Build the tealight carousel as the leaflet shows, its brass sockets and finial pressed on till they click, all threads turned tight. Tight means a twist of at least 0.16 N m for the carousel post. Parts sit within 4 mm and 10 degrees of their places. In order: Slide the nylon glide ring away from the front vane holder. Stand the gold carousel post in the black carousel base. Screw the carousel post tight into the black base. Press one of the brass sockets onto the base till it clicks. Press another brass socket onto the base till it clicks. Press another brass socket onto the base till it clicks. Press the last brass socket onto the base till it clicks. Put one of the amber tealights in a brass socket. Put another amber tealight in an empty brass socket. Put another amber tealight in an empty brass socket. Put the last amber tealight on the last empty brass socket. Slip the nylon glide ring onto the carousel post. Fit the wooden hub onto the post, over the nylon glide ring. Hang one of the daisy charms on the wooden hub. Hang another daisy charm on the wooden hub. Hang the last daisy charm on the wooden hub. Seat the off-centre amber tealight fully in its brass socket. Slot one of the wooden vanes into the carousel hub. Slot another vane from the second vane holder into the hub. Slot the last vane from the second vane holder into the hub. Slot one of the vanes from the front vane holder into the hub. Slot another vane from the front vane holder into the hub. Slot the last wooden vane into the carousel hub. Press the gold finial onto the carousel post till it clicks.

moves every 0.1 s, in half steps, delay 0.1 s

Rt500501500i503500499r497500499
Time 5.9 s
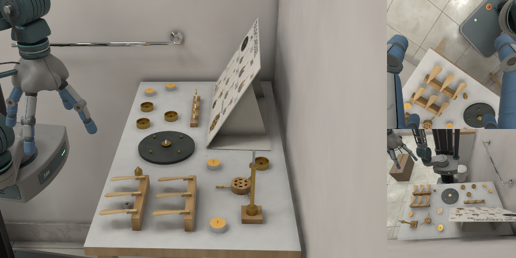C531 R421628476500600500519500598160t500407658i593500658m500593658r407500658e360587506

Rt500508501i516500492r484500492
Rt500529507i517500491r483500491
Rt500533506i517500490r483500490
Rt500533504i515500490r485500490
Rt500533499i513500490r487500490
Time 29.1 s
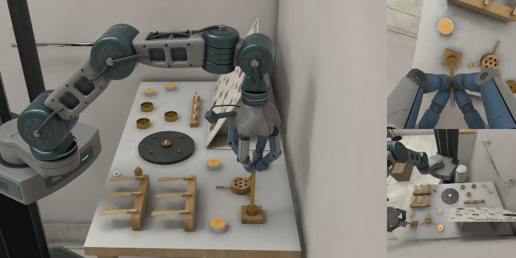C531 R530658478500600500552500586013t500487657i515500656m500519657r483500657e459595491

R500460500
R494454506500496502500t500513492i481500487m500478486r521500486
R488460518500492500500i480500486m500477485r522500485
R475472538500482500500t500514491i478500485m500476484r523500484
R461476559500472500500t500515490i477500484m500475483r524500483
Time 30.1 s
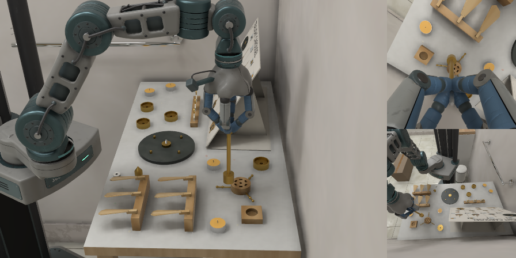C531 R516645500500600500517500598001t500492654i509500654m500511654r489500654e445584498

R447488571502462500500i472500478m500470477r530500477
R447492569502462502500t500520486i471500477m500469476r531500476
R447492569500462502500t500521485i470500476m500468475r532500475
R447494571500460502500i469500475m500467474r532500474
R447496571500460500500
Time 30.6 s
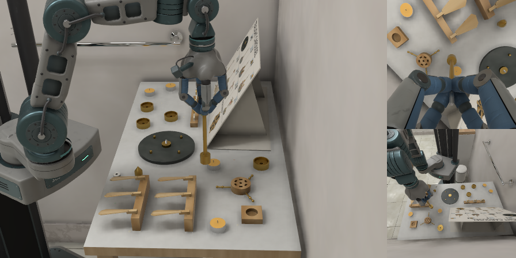C531 R502643518500600500482500598001t500491654i509500654m500512654r489500654e432578502

R447500569502462500500
R447500571502462502500
R445502573500462502500
R445506573500462502500
R445510575500462500500
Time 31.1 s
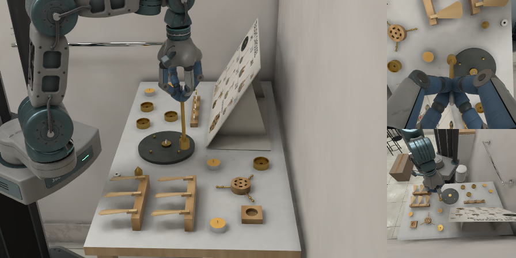C531 R488644537500600499449501586001t500491654i509500654m500512654r489500654e424575505

R445514575500462500500
R449514569502466502500
R459514557502472502500
R473510537502482500500
R488504518500492500500
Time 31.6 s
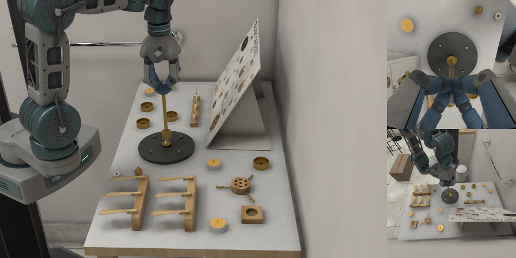C531 R475648555500600500426500567001t500491654i509500654m500512654r489500654e421575508

hold
hold
hold
hold
R500502500
R502506502
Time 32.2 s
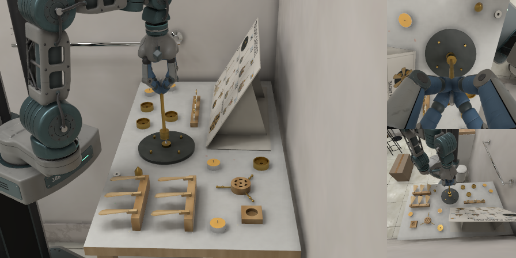C531 R474648556500600500425500566001t500491654i509500654m500512655r489500655e421574508

R502508502
R502510502
R502510502502500500500
R502510502
R500510500
